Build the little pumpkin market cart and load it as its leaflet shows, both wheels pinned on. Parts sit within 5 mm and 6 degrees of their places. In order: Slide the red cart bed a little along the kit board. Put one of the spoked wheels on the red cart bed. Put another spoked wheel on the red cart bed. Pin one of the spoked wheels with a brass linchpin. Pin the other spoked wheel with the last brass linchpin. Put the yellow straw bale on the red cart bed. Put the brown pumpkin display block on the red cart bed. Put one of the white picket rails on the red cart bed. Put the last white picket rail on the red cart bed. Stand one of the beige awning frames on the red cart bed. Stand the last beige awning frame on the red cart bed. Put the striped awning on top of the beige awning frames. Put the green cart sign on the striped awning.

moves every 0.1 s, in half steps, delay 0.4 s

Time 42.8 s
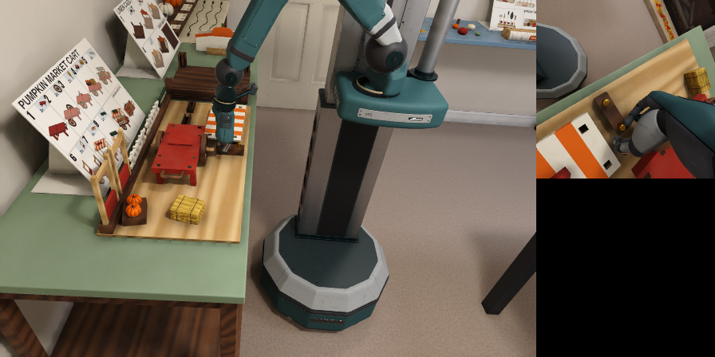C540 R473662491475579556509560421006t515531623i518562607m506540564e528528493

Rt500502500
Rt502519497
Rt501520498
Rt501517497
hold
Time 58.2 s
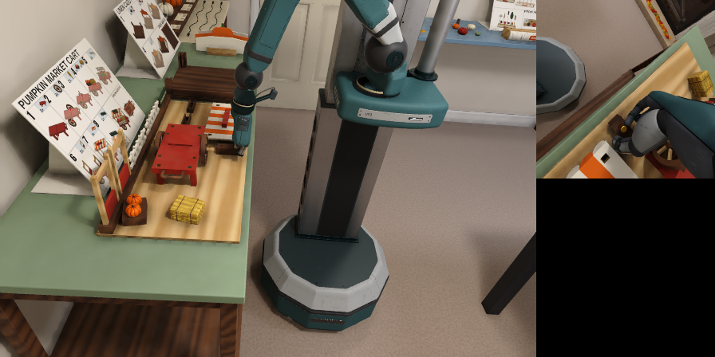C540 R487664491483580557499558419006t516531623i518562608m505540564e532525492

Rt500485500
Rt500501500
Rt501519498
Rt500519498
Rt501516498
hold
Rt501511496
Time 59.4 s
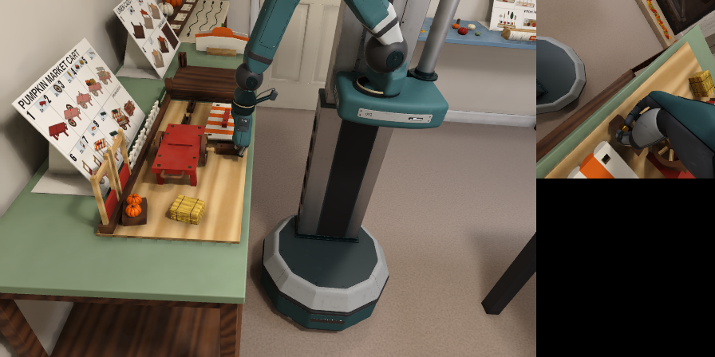C540 R487664491482580557499558419000t516542623i518563608m505540564e531525492

hold
R498484501
R498466504
R494448500
R488440492500500503500
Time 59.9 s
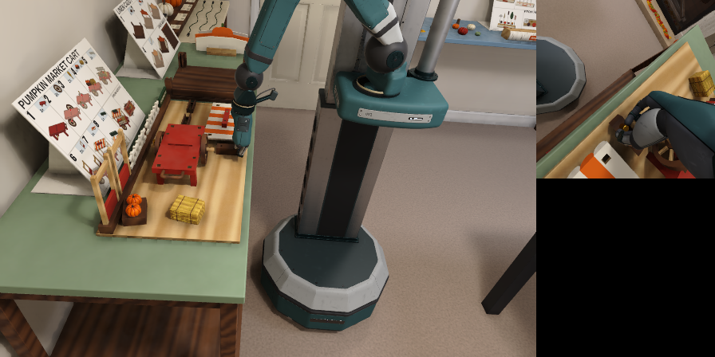C540 R487664491482580557499558419000t516543622i518563608m505540564e531525492

R462438472498496504500t501503498
R438442453498494507500t501501499
R423454440498492510500t501500499
R423470440496492511500
R446506457497494508500
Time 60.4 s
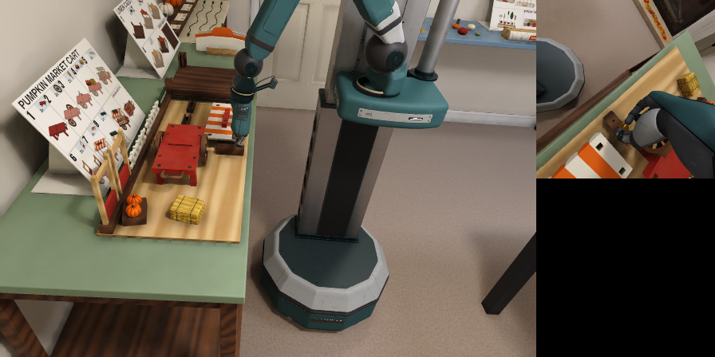C540 R485653490481580557499558418000t517544622i517565608m505540564e538520494

R470534478t502505498
R489534491
R496516495
hold
hold
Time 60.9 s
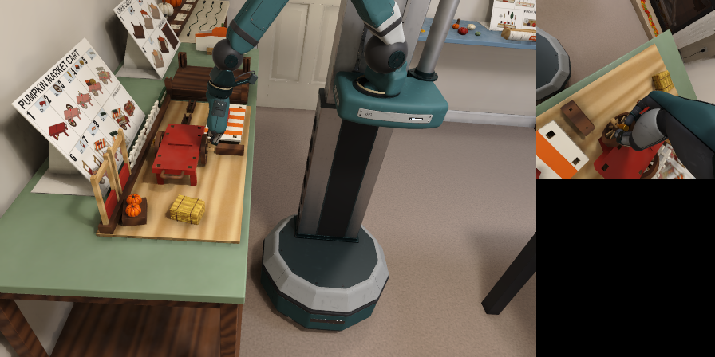C540 R469647477472579554500556417000t517542622i518563608m505540564e537521490

hold
hold
hold
R498504501
R495508504
R495508504
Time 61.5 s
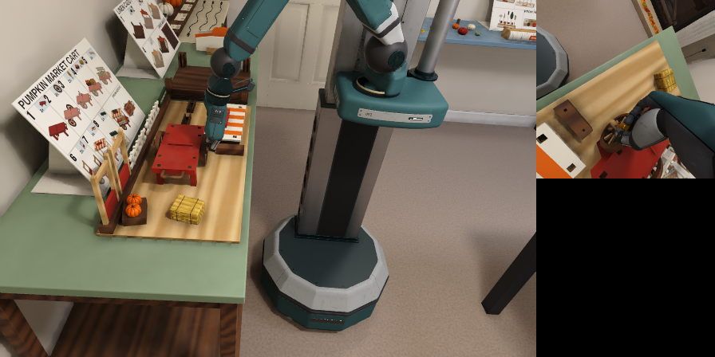C540 R468650477472579554499556417000t519543622i518564608m505540564e534524488

R496506501
R497508500
R498508501
R498506501
hold
R500502500
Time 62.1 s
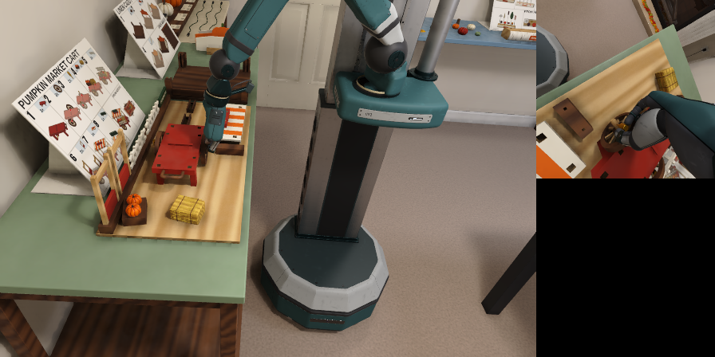C540 R467652477472579554499556417000t519543622i518564608m505540564e532525488

hold
hold
hold
R501504502
R501508504
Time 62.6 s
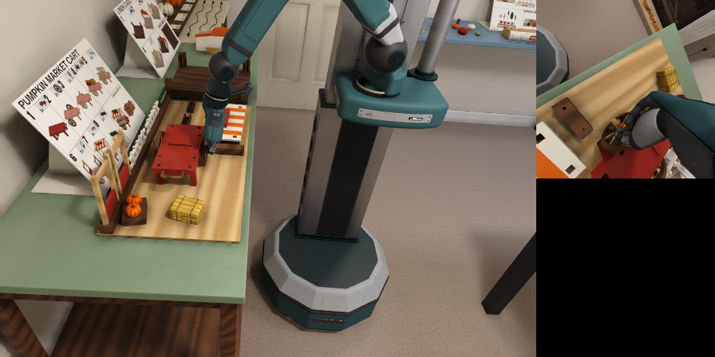C540 R466653477472579554499556417000t519543622i518564608m505540564e531526488

R501508504500500500500
hold
Rt499507498
Rt502511496
Rt505496499i500499500
Rt503492499i500499500
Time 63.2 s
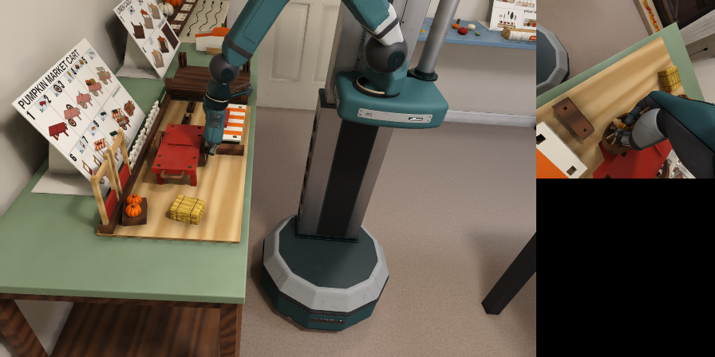C540 R467654478472579554499556417000t519543622i518564608m505540564e531527488

Rt502493498
Rt501491499
Rt500491501
Rt499494502
hold
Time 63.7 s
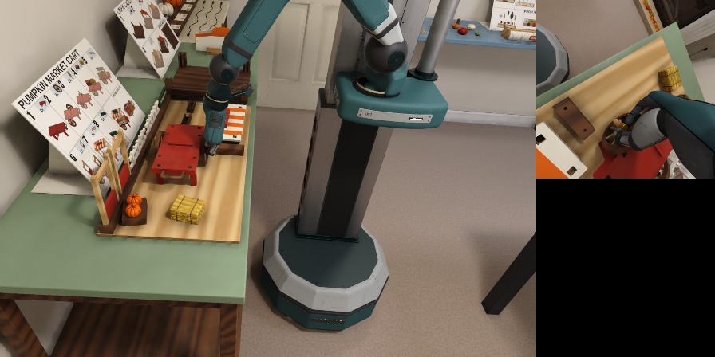C540 R467654478472579554499556417000t522541621i518564608m505540564e531527488

Rt499500501
hold
hold
R500482497
R503464492498500501500
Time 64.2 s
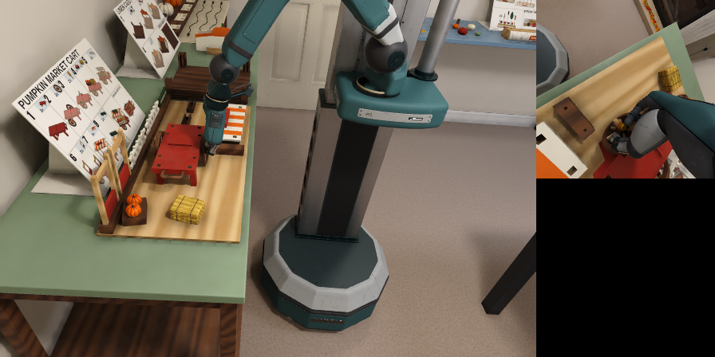C540 R467654478472579554499556417007t521530622i518563608m505540564e531527488

R513446481495500507500t498500501
R528442468492502515500t497500501
R549462441481506527500t496500501
R566494421472508535500
R563526426472506532500
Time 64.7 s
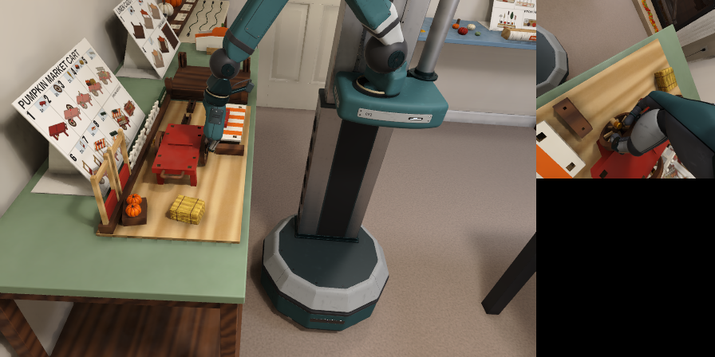C540 R467650477471579554499556417006t521531622i518563608m505540564e533525489

R543540446479504521500t499500501
R522532470488502511500
R509514486t499499501
hold
Rt499499500
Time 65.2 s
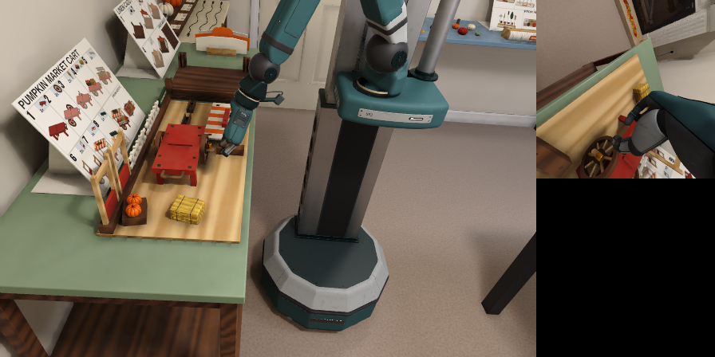C540 R479646461454579541483538409006t516531623i518563608m505540564e546517486

hold
Rt500499500
R502502499
R500502497
hold
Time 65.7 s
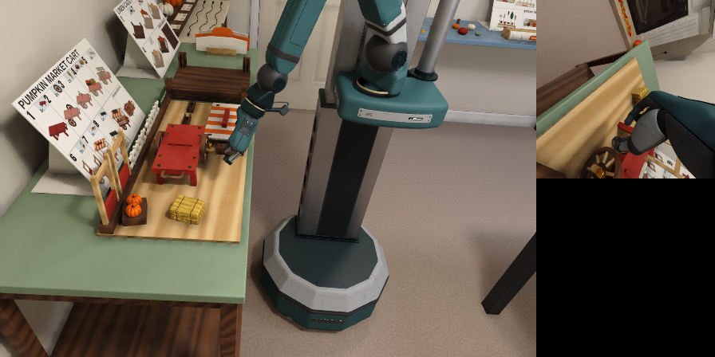C540 R481649459452579539482534408007t515530624i518563608m505540564e545518484

R500500500500500500500
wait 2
Rt500499500i500502502
Rt499490502i498510511m500501502
Rt500476502i497525517m501501505
Rt500466499i498534513m501502507
Rt501468497i500527505m501501506
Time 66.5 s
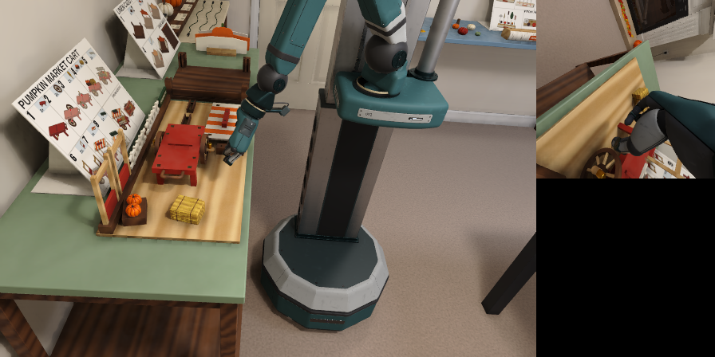C540 R481649458452579538482534408008t515529624i518563608m505540564e544518483

Rm500502505
Rt500490498i501507498m500502504
Ri500504499
hold
hold
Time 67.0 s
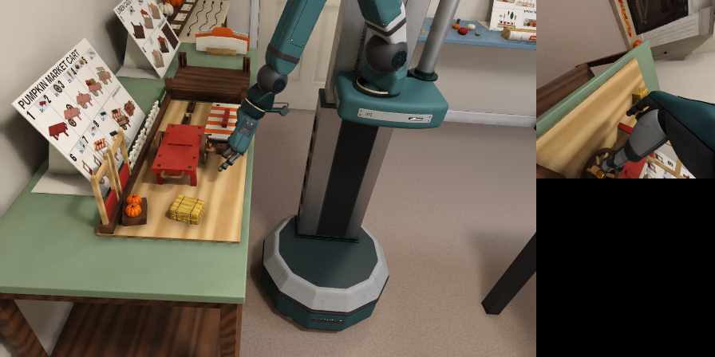C540 R481649458452579538482534408063t515493625i515600625m506542571e544518483

hold
R488498474494500505500t500516502i500489502
R471494446487502509500
R457494418482502513500t500514501i500487501
R450494403478502514500t500501500i500497500
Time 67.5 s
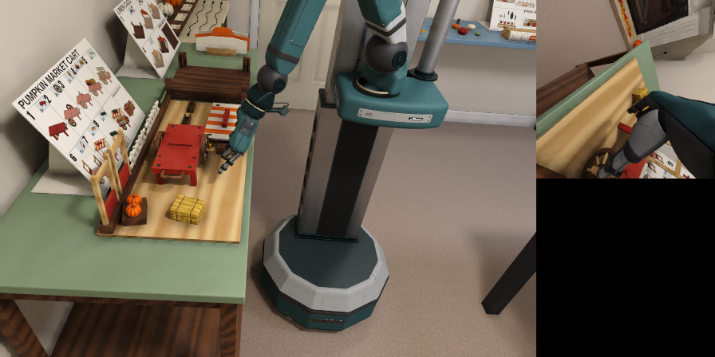C540 R481649458452579538482534408072t515488623i515606624m506544574e544518483

R448492394475500517500t500504500i500493500m500500498
R446492393475500517500t500500499i500501500m499500500
R449502396476500515500t500506500i500495500m500500499
R455514406476500513500t500500499i500499500m500500501
R472538437484500509500t500503500i500496500
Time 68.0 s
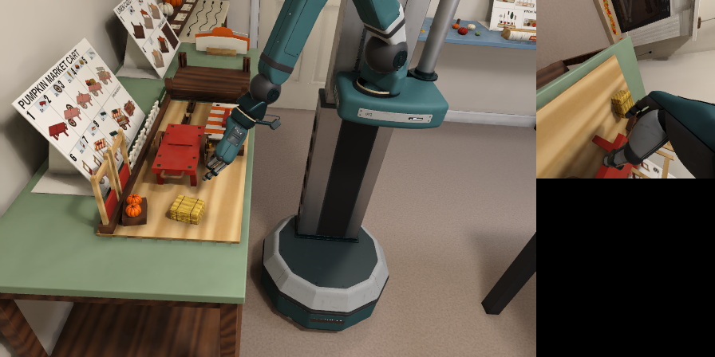C540 R471648441445579529478519404051t515502625i515592626m506544574e541522478

R492552470t500499500i500502500
R501542492i500501500
hold
R502502499
R502500499498500501500
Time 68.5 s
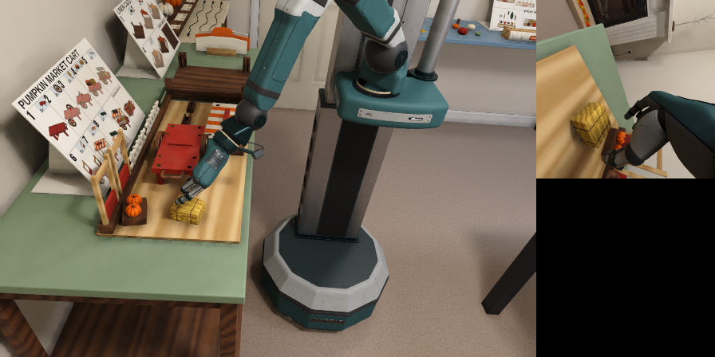C540 R459652420438576516476500403045t516506624i515588626m506544574e534533468

hold
hold
hold
hold
hold
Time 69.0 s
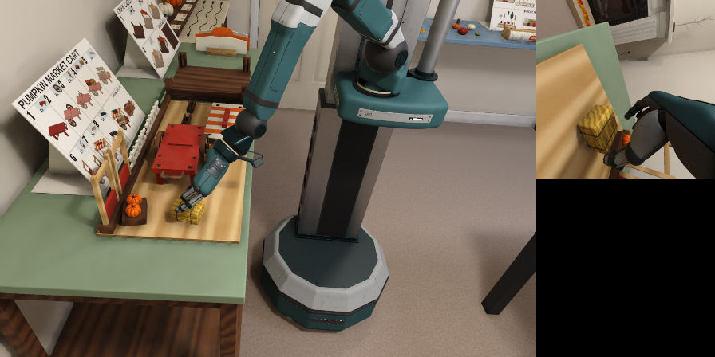C540 R460656419437576515476499403046t516505625i515589626m506544574e532537465

hold
hold
R503522503
R504542502501498502500
R503546500
R502534499
R501518502498500501500
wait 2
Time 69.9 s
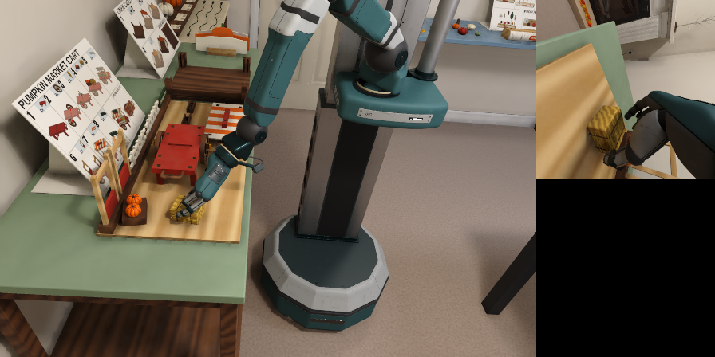C540 R460662419436576515477500403046t516505625i515589626m506544574e530540464

hold
Rt500504500i500497500
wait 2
Rt500504500i500497500
hold
Rt500503500i500497500
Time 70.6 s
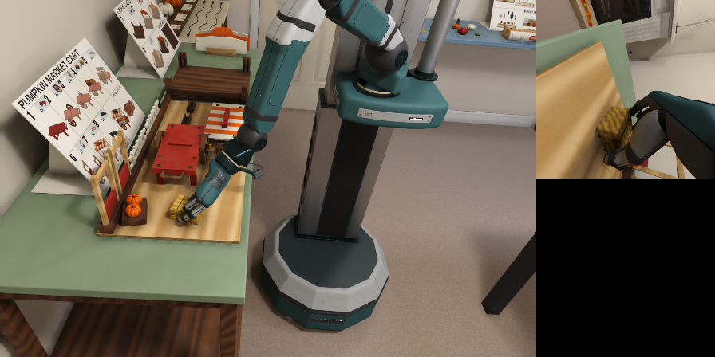C540 R460665420436575514477499403044t516507625i515588626m506544574e528543463

Rt500503500i500497500
Rt500503500i500497500
Rt500503500i500497500
Rt500503500i500496500
Rt500503500i500495500
Rt500501500i500498500
Rt500506499i500494499m500500498
Rt501512498i501489498m500500497
R500500500498504494500t501513498i501488498m500500497
R497498500495510483500t500515498i501486498m500500497
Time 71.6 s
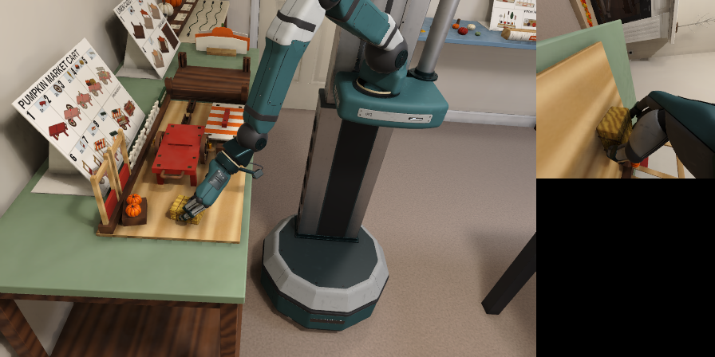C540 R460665420436575514477499403034t515514625i515580626m506544574e528543463

R494496500495518476500m500500497
R493496498492522473500t501514498m500500497
R496498498491524471500m500500497
R496498498489526472500
R496498501489526475500m500500497
R494498500487528476500
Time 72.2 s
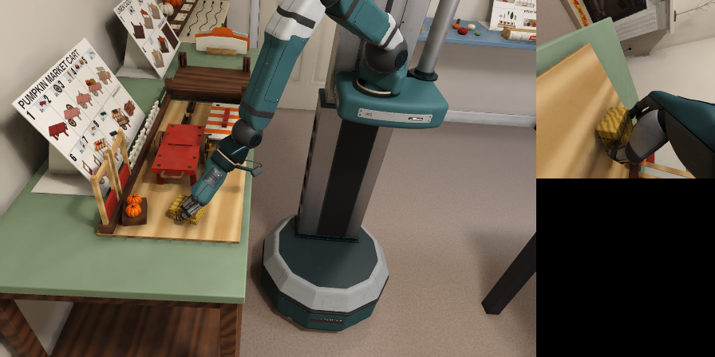C540 R460665420447583517468499405031t515515624i515579625m506544569e528542463

R494500500487530476500m500500497
R496500501486530478500
R494498502484532479500
R495498504484532482500m500501499
R497500503483532483500
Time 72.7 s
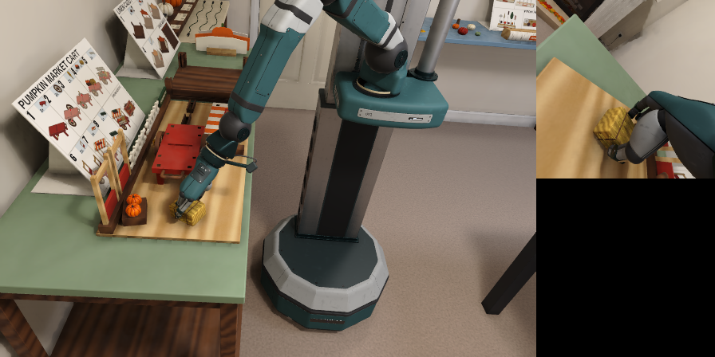C540 R459665419472594517447499415031t515515624i515579625m506544565e528541465

R497500503483534483500
R497500503481534485500
R497500503481534487500
R498502504481534487500
R498502504479534489500
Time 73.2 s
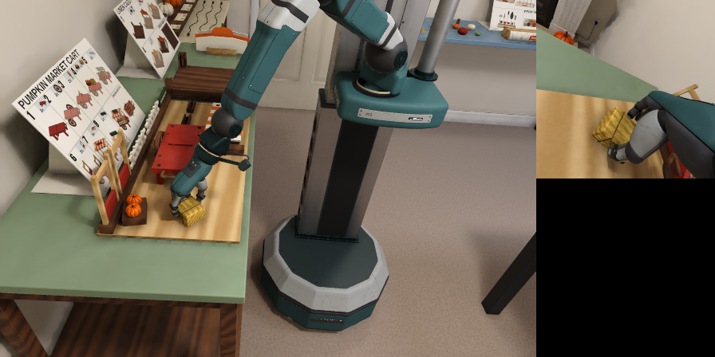C540 R459665420492599508425499434032t515515624i515579625m506545563e527542466

R500500506478534490500
R500500506478532490500
R500494506482526495500
R500484503489514496500
R500478500496506498500
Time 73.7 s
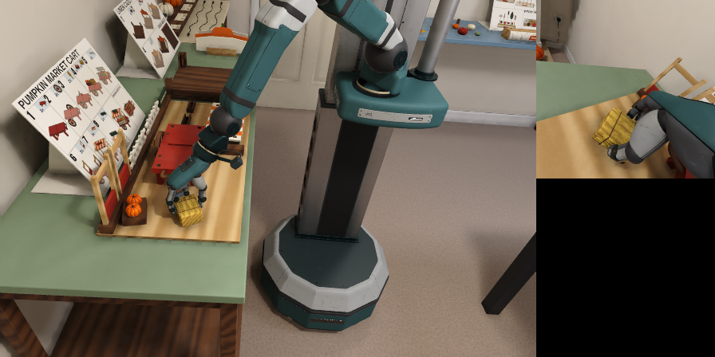C540 R459665420504599490408500460032t515515624i515579625m506545563e526542467

hold
R500496500
hold
R500498500
hold
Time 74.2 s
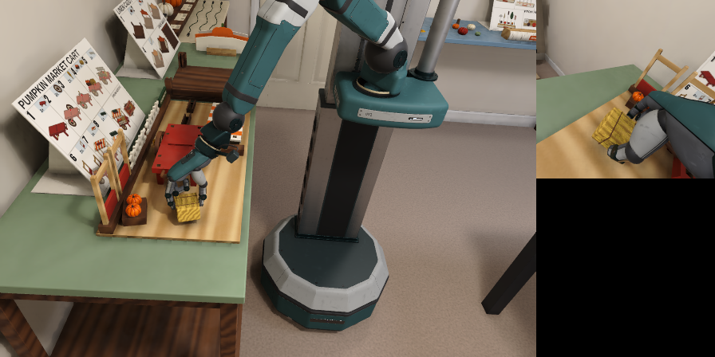C540 R459662420506597478403500475032t515515624i515579625m506545563e527540469

hold
hold
R500470500
R500436503
R496404511500502500500
R494394527500506500500
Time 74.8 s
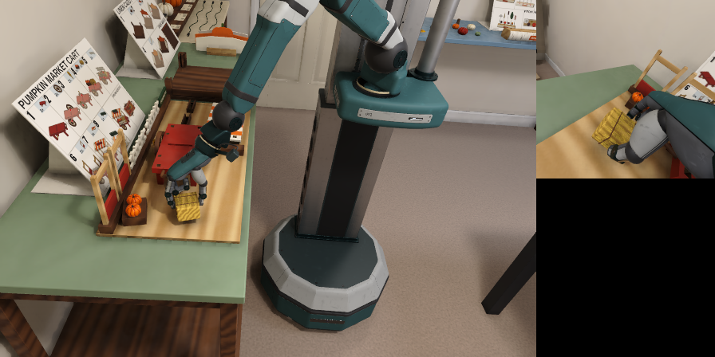C540 R459661420506598479403500475032t515515624i515579625m506545563e527539469

R483406557500512497500
R474430586502516496500
R467460606503520495500
R464484614503522495500
R464500619503522495500
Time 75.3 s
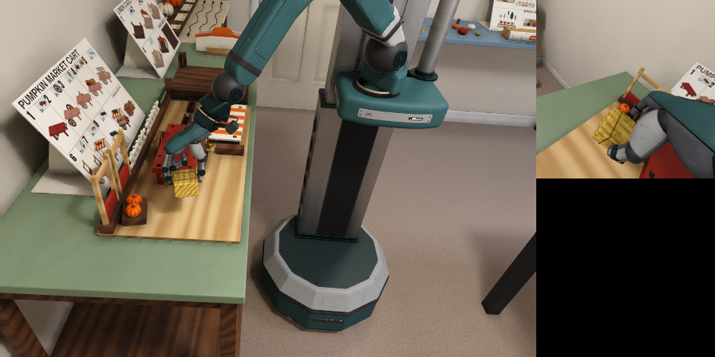C540 R458642424505597478403500477032t515515624i515579625m506545563e534529474

R467510614503522495500
R476532582503516497500
R486548544502508499500
R493540519
hold
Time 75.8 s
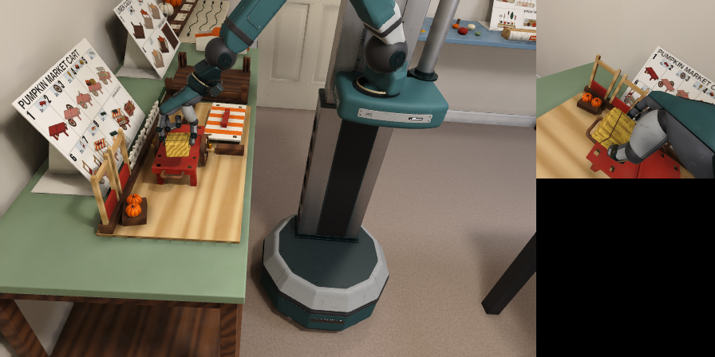C540 R450635451505598479400505496032t515515624i515579625m506545563e537522486

R501502504
hold
R500502500
hold
hold
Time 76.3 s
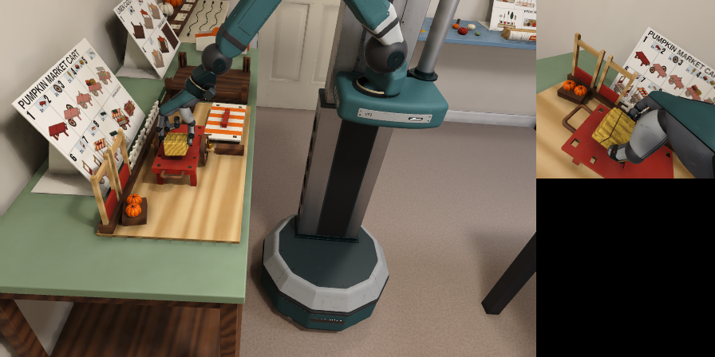C540 R448642460505598480400506501032t515515624i515579625m506545563e532526489

hold
R500478500
R500460500
R500466500
hold
hold
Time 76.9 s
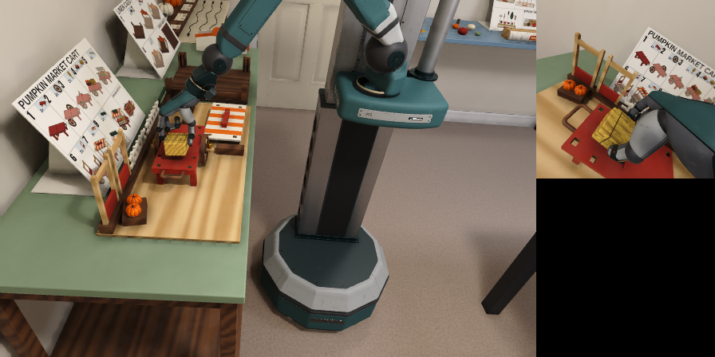C540 R448643460505598480400506501032t515515624i515579625m506545563e532526489

R500500500
B501500500
B508500501
B523500502
B539500503
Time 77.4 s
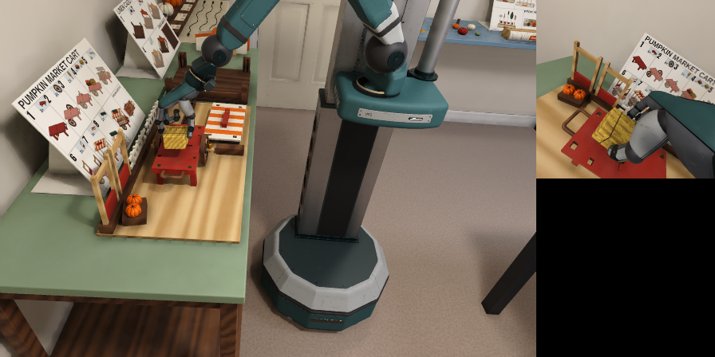C540 R447637460505598480400506501032t515515624i515579625m506545563e534523490

B550500504
B556500504
B557500504
B551500504
B540500504
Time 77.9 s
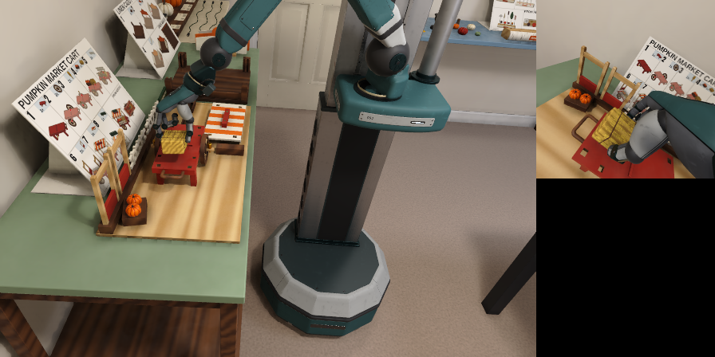C540 R448637451505598480400506501032t515515624i515579625m506545563e534523482

B525500502
hold
hold
hold
hold
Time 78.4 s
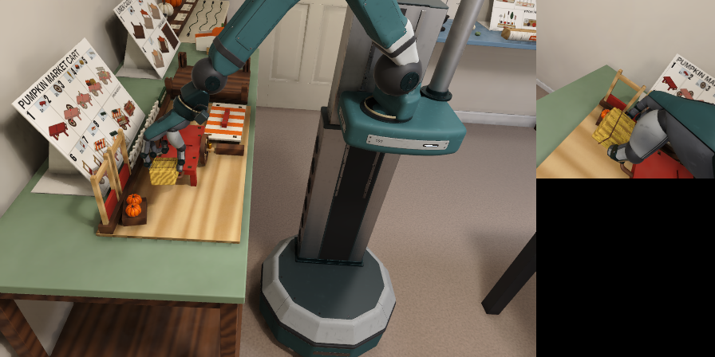C540 R447637422506598480400506500032t515515624i515579625m506545563e534523455

hold
hold
hold
hold
R501498531504500502500
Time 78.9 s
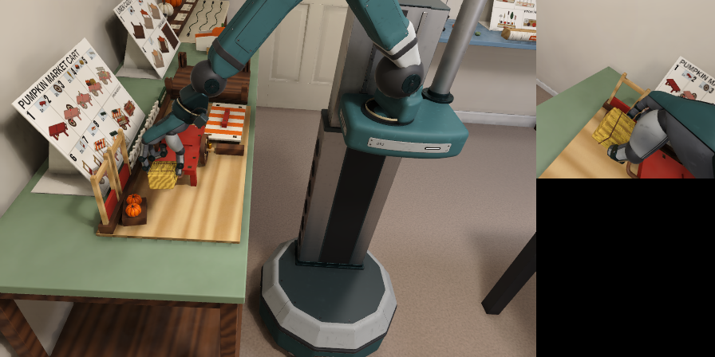C540 R447637420506598480400506500032t515515624i515579625m506545563e534523452

R500496569508500503500
R500492603513500502500
R501492619515500502500
R500494628517502501500
R502502623517502501500
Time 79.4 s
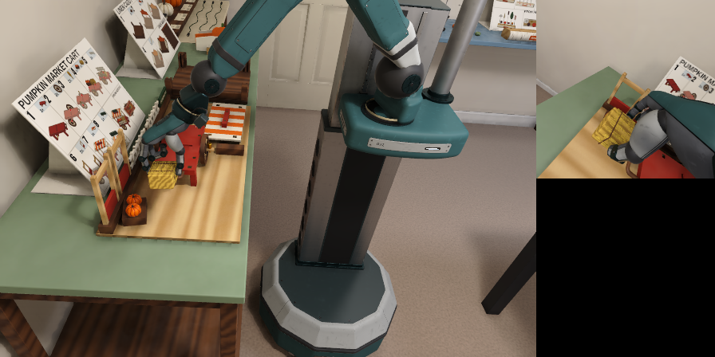C540 R447637422505598481400505500032t515515624i515579625m506545563e534523453

R499526594511500501500
R499548557508500501500
R500542527
hold
R501502504
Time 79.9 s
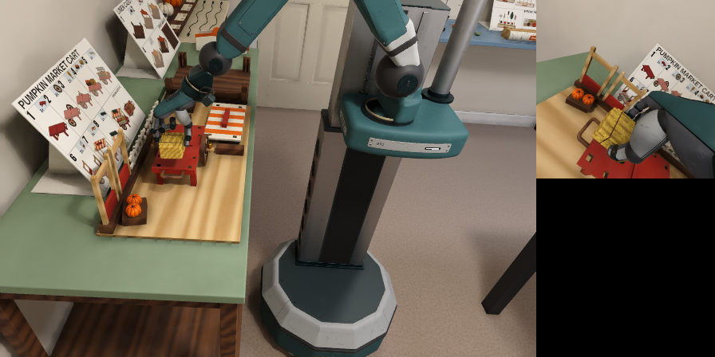C540 R447636451503600493400503501032t515515624i515579625m506545563e536520463

hold
hold
hold
hold
R502510499
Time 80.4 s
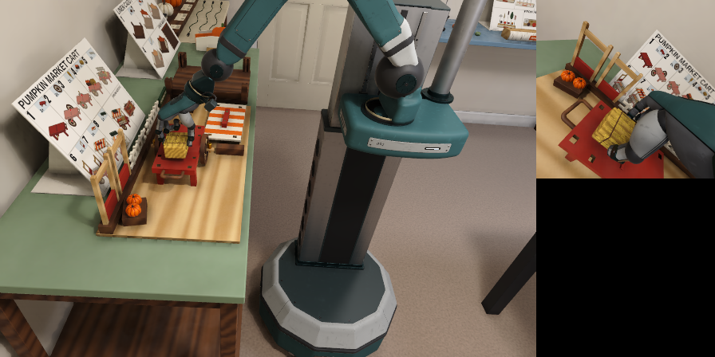C540 R448643459503600497400503501032t515515624i515579625m506545563e532523466

R502520499498500501500
R502518499
R502508499
R500502500500500500500
hold
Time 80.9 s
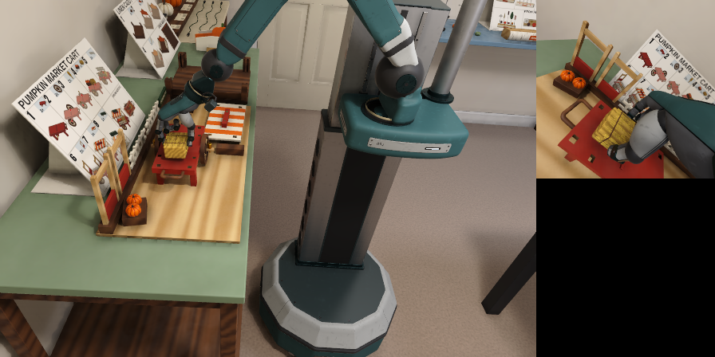C540 R447644459503600497400503501032t515515624i515579625m506545563e532523466

R500502500
hold
Rt500514498
hold
Rt499510499i501490499
Rt500503500i500497500
Rt500499500i500501500
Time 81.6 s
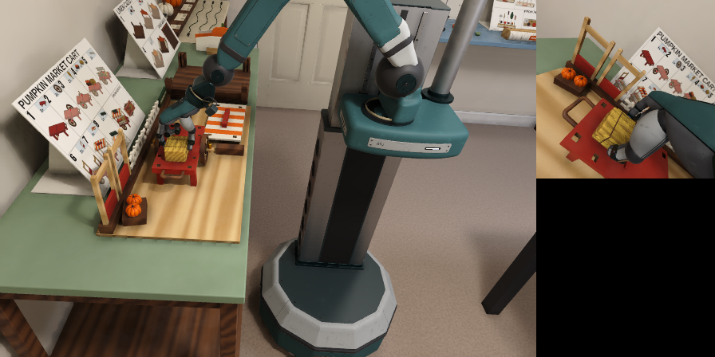C540 R448646459502600497400502501032t515515624i515579625m506545563e530524465

Rt500497500i500503500
Rt500495500i500505500
Rt500493500i500507500m500499505
Rt500495500i500505500m500498507
R500500500i500502500m500498508
R500498500m500500506
R500482500m500501504
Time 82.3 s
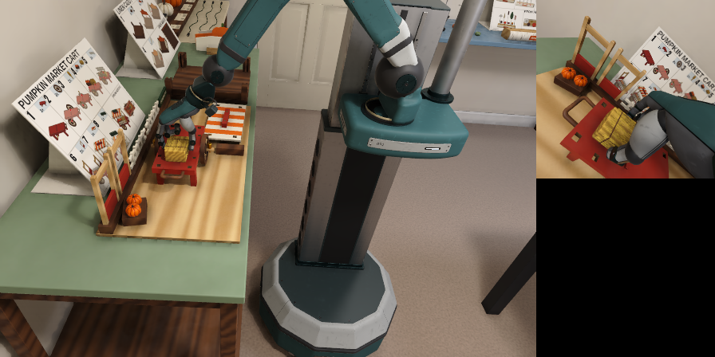C540 R448646459502600497400503501038t515511624i515583625m506545563e530524465

R497462497
R490446482498498501500
R478444463498494501500m500500501
R459466435498488501500
R448496416498486501500
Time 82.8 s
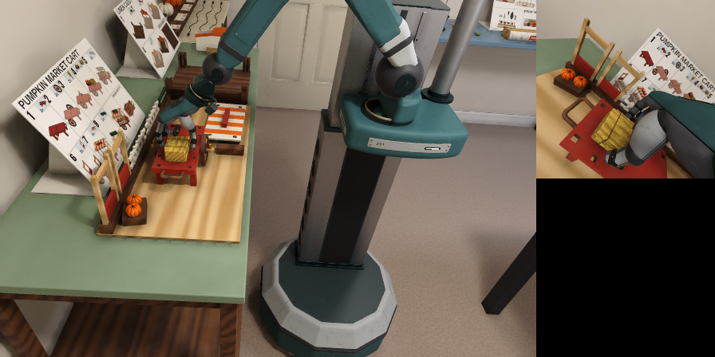C540 R447644459502600497400502501043t515507624i515587625m506543573e531523465

R454526423498488501500
R468540445498492501500
R486530472
R496512490
hold
